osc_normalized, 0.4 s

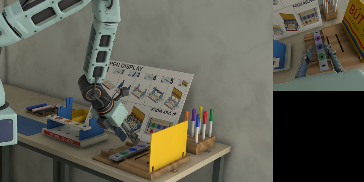R 538 108 59, 64 25 -73, 37 -93 0, 45. Base. Camera -196 -1159 567, 50 84 -23, 86 -50 5

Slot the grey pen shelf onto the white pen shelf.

[0.109, 0.040, -0.195, 0.000, 0.000, 0.000, 0.35, 0.000, 0.000, 0.000]
